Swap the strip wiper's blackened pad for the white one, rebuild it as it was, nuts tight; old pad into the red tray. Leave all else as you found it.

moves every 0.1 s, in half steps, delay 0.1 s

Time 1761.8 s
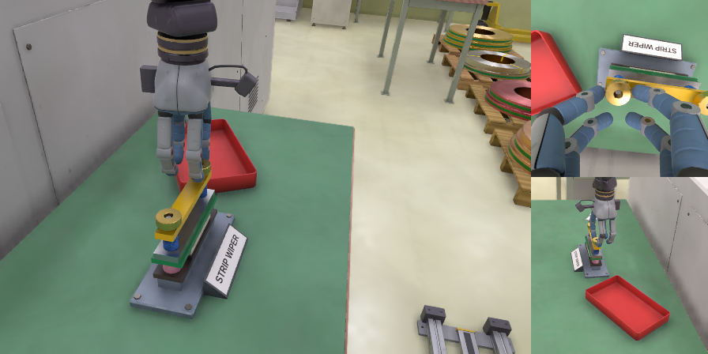C533 R479576377500600500480500402037t519473646i518526646m482518645r482480645e535458324

R510502515498616500500m500507501r500494501
R514500513500616500500m500504501
R515500510500616498500
R517500506498616498500
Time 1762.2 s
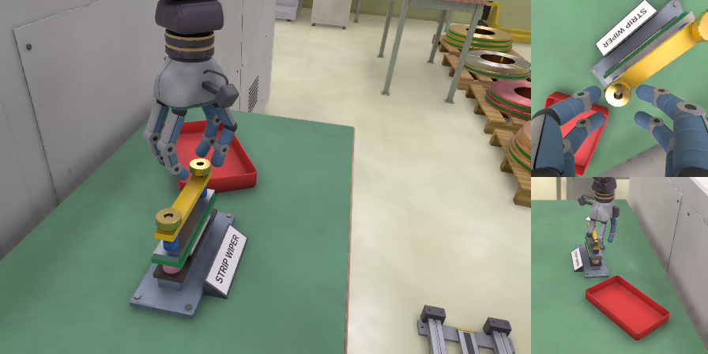C533 R481576380500600500415500448040t519472646i518528646m482527646r482473646e536458326

R516502502498616500500
R518500500500616500500
R518500498500616500500
R515500494500616500500
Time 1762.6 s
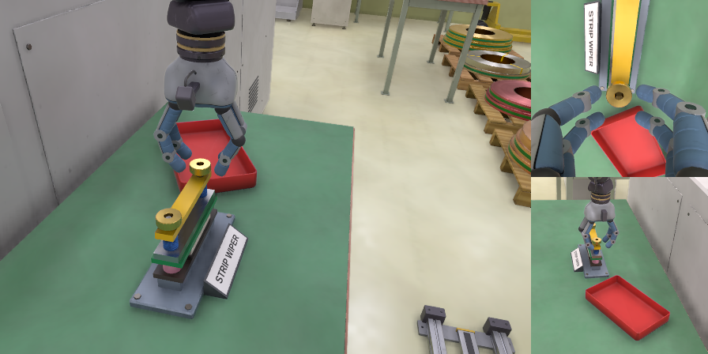C533 R485576380500600500403500526040t519472646i518528646m482528646r482473646e538457325

R513500490498616500500
R511500487498616500500
R508500485498616500500
R506500481500614498500
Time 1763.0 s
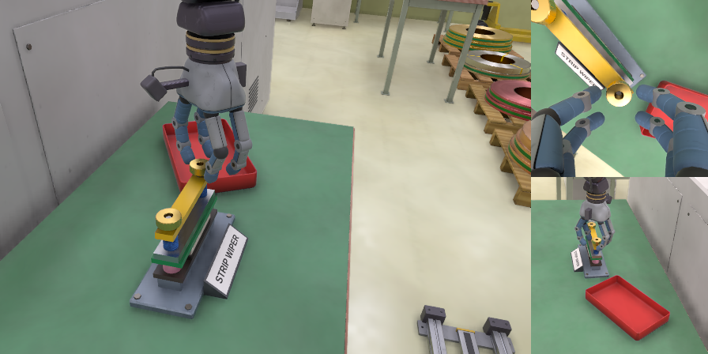C533 R487576378500600500453500588040t519472646i518528646m482528646r482472646e540456324

R502500482500614498500
R498500482498616500500
R496500484498618500500
R492500485500616500500
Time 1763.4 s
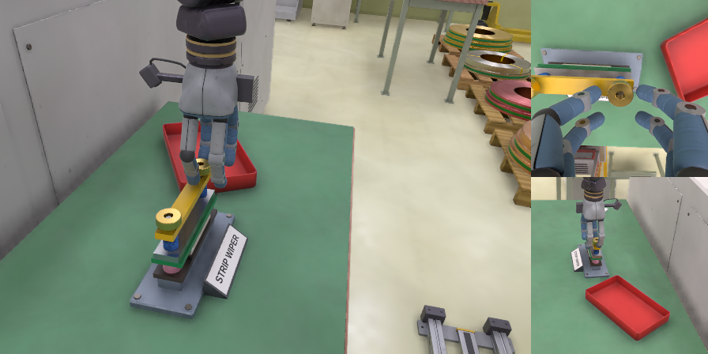C533 R487576374500600500531500595040t519472646i518528646m482528646r482472646e540455322

R488500487500616500500
R486500487498616500500
R485500492498616500500
R483500496500616500500
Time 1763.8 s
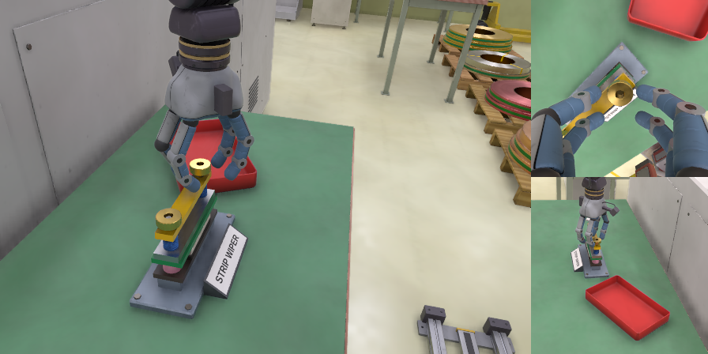C533 R485576372500600500590500543040t519472646i518528646m482528646r482472646e539455321

R482500500500616500500
R482502502498616500500
R484502504498608500500
R490500503500570500500
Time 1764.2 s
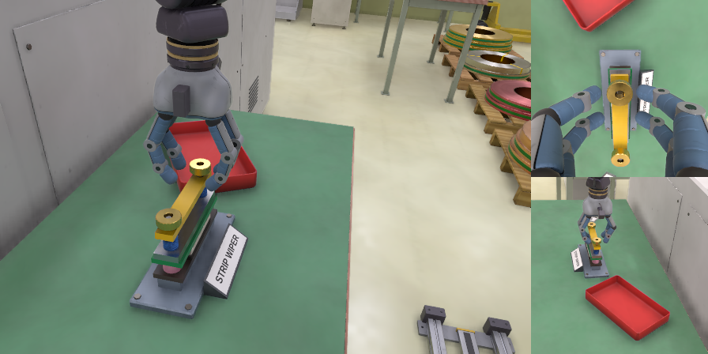C533 R482576372500600500593500464040t519472646i518528646m482528646r482472646e537456321

R496500500500530500500
R500500500
hold
Rt500501500i500499500m500499500r500501500
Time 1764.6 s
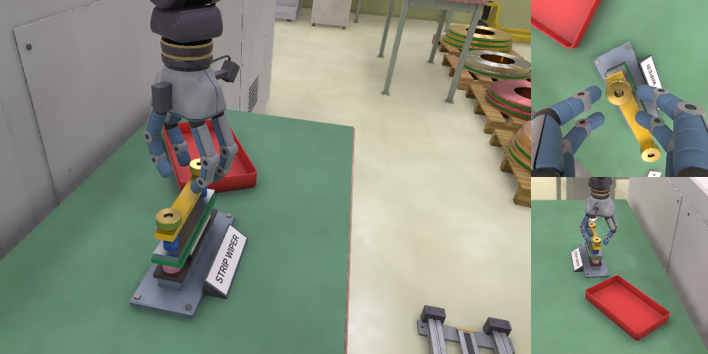C533 R481576372500600500583501444040t519472646i518528646m482528646r482472646e537456321

Rt500505500i500495500m500495500r500505500
Rt500508500i500492500m500492500r500508500
Rt500504500i500496500m500496500r500504500
Rt500504500i500496500m500496500r500504500
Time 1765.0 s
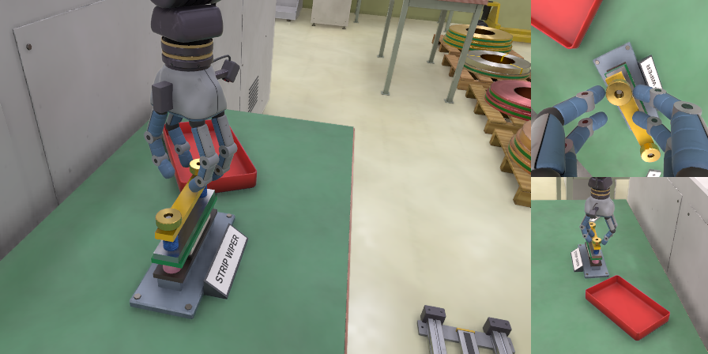C533 R481576372500600500583501444028t519478646i518522646m482522646r482478646e537456322

Rt500501500i500499500m500499500r500501500
Rt500505499i500493498m500493498r500507498
Rt500509497i500486496m500487496r500512496
R500500500500498500500t500511496i500483494m500485495r500515495
R502500500500490500500
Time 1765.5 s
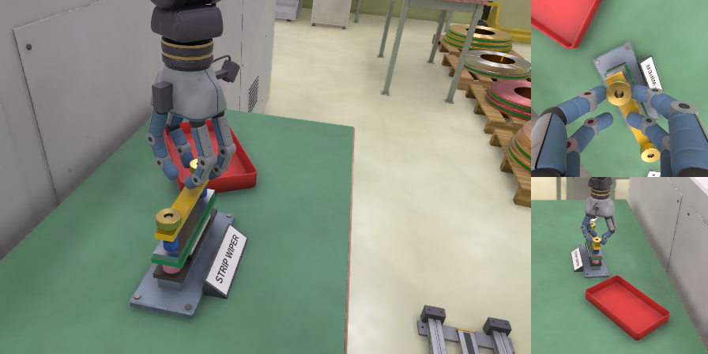C533 R481576372500600500583501445025t519479646i518520646m482513644r482486644e537456322

R502500498500478500500t500512496i500483494m500493497r500508497
R506498497500458500500m500496499r500504499
R508498497500438500500m500497499
R514500498502414500500
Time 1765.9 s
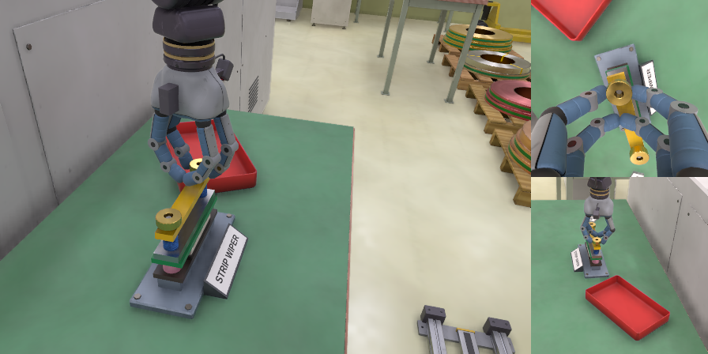C533 R482576372500600500593500463024t519480646i518520646m482507642r482493642e537456321

R516500498502396500500
R516500502502384500500
R517500504500380500500
R515498510500380500500
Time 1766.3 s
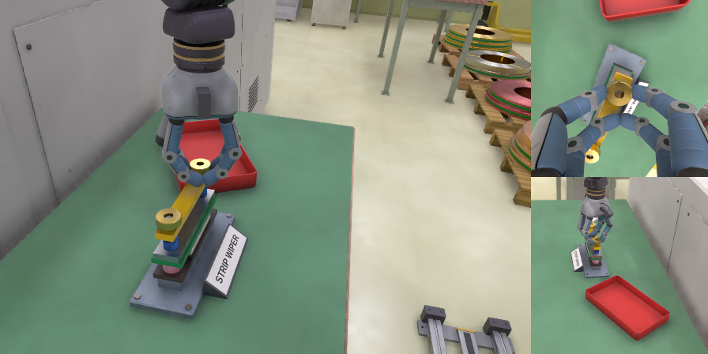C533 R485576372500600500590500544024t519480646i518520646m482507642r482493642e539455321

R513500511500382500500
R510500513502382500500t499510497i501484495m500498500r500501500
R508500515502380500500
R506500515500380500500i501485495m500499500
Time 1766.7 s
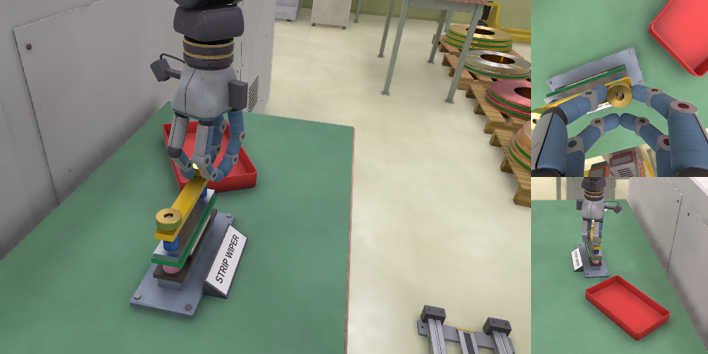C533 R487576374500600500539500592024t519481646i518521646m482507642r482493642e540455322

R500500518500380500500t499509497i501485495m500500499r500500499
R498500516500380500500t499507497i501488496m500502500r500498500
R496500517500380500500t499506498i501490497m500504501r500496501
R489500513500380500500i501490497
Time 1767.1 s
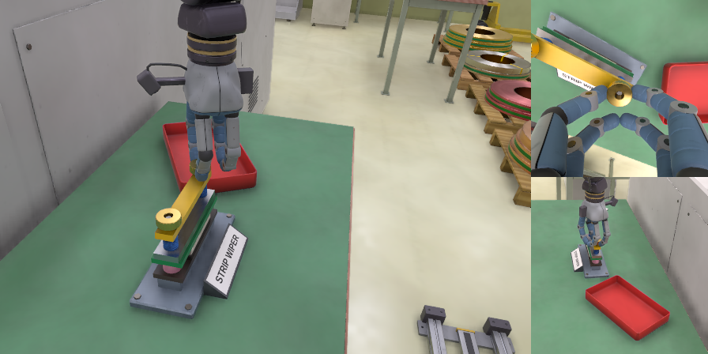C533 R487576378500600500449500586024t519480646i518521646m482508642r482491642e539456324

R489500513502382500500t499508497i501486495m500499500r500501500
R485500510502382502500t500509497i501485495m500497499r500504499
R485500508502380502500t500511496i501482494m500494498r500506498
R482500504500380500500i501483494
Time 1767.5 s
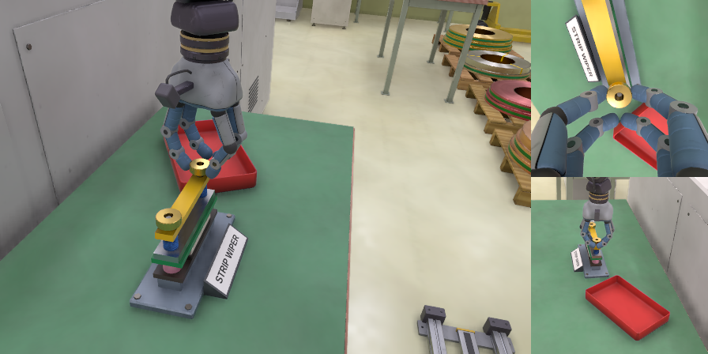C533 R484576380500600500402499521024t519480646i518520646m482507642r482493642e538457325

R482500498502380500500i501484494m500497499r500502499
R482498498502382500500t499510497i501486495m500499500r500501500
R483498496502382500500t498509497i501488496m500501500r500499500
R485500492500380500500i502489496
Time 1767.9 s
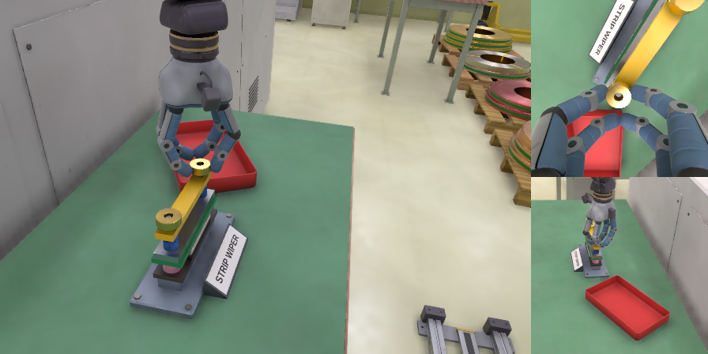C533 R481576379500600500418500442024t520480647i518519646m482507643r482493643e536458325

R486500487500380502500t498508498i502490497m500502501r500498501
R490500483500380502500i502489497m500502501r500498501
R490498485502382502500t499508497i502489496m500501500r500499500
R498500482502382500500i502489497m500501500
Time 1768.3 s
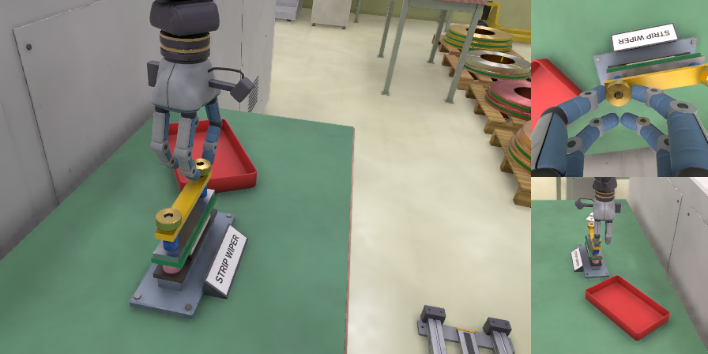C533 R479576377500600500478500403025t519479647i518520646m482509643r482491643e535458325

R502500482502384500500t500508497i502490497m500501500r500499500
R504500485500404500500t500508497i502489496
R505500489500428500500t500511496i502486495m500497499r500503499
R501500494500460500500t499513496i502484494m500495498r500505498
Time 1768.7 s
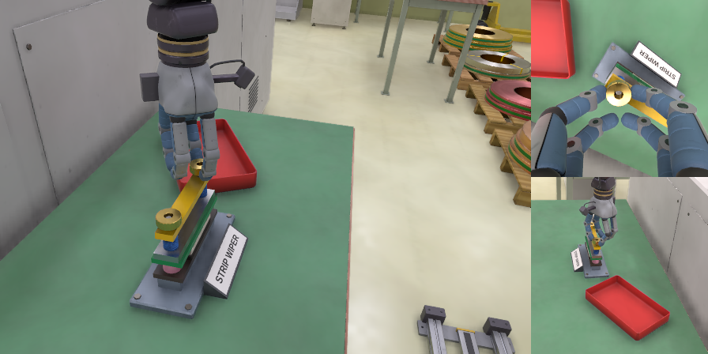C533 R480576374500600500552500415024t519479646i518520646m482509643r482491643e536457322

Ri502484494
Ri502484495
Rt499511496i502485494m500498499r500502499
Rt499508498i502489497m500499500r500501500
R500500500500506500500t500503499i501496499
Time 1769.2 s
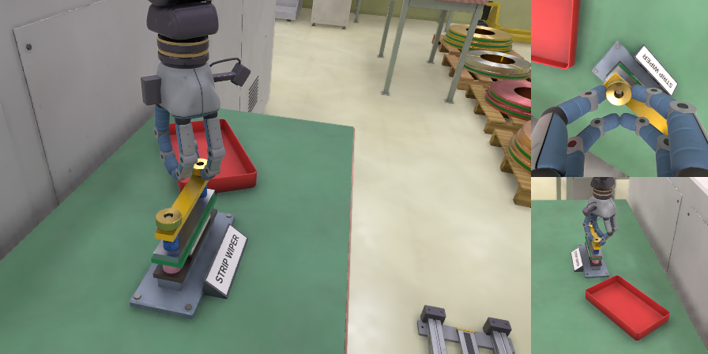C533 R480576373500600500558500418024t519480647i518520646m482507642r482493642e536457322

R498500500500512500500t500499500i500501500m500501500r500499500
R498500502500526500500
R497500506500544500500i500501500m500501500r500499500
R497500512498574500500t500499500i500501500m500502500r500498500
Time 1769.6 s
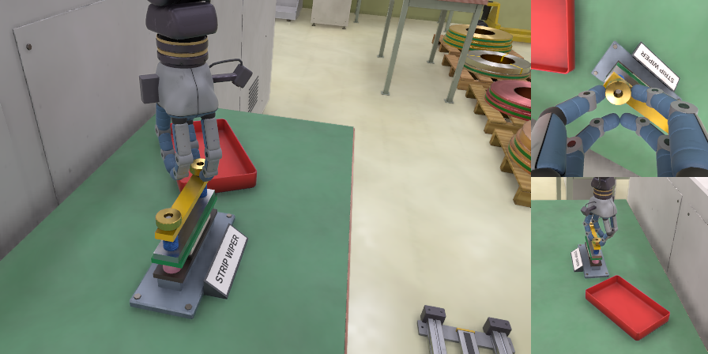C533 R479576374500600500542500409028t519477647i518521647m482508642r482492642e536457323

R498500516498600500500t500498499i500503499m500503500r500497500
R500500516500614500500t500493500i500507500m500511502r500489502
R502500516500616500500m500515503r500485503
R506500515498616500500t500497500i500504500m500515503r500485503
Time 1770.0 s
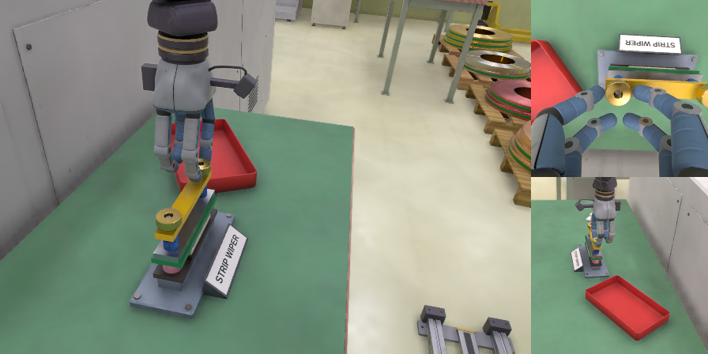C533 R479576377500600500469500405038t519472647i518526646m482516644r482484644e535458324

R510502515498618500500m500511503r500489503
R514500513500618500500
R515500510500616498500
R517500508498616500500m500502500r500498500
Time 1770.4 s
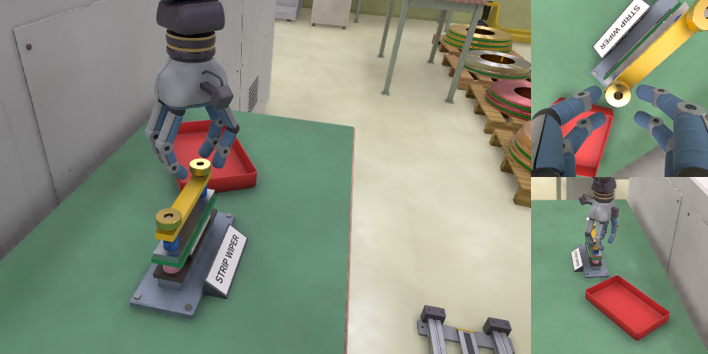C533 R481576380500600500410500457040t519472646i518528646m482527647r482473647e536458325

R517502504498616500500
R518500500498616500500
R516500496500616498500
R515500492500618500500
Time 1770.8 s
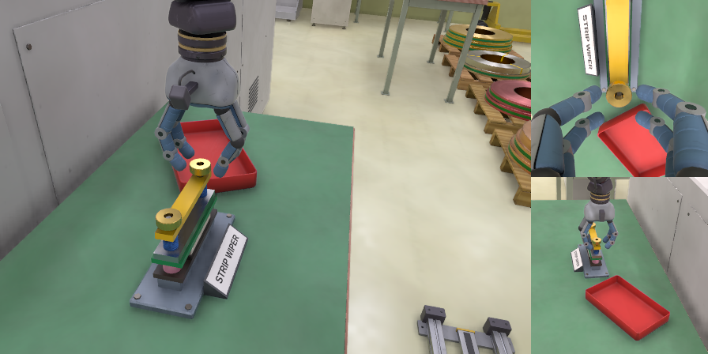C533 R485576380500600500407500537040t519472646i518528646m482528646r482472646e538457325

R515500488500618500500
R513500486498616500500
R509500487498608500500
R505500491500572500500
